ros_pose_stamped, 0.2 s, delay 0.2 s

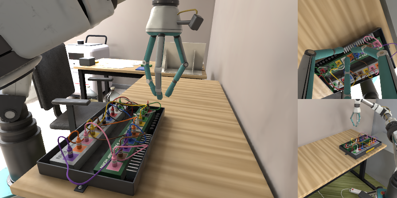R 422 -515 196, 0 0 -100, -98 19 0, 22, tips 0 -18 200, 15 9 200, -15 9 200. Base. Camera 187 -887 346, 44 82 -36, 89 -46 2
pose: {position: {x: 0.4215, y: -0.5148, z: 0.1958}, orientation: {x: 0.635, y: -0.773, z: 0.002, w: 0.001}}
gripper: {position: 0.0221}
thumb: {thumb_x: 0.0000, thumb_y: -0.0176, thumb_z: 0.1999}
index: {index_x: 0.0151, index_y: 0.0090, index_z: 0.1995}
middle: {middle_x: -0.0149, middle_y: 0.0085, middle_z: 0.1996}
base: {forward: 0.0000, left: 0.0000, turn_left: 0.000}

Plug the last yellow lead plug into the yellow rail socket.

finished: true
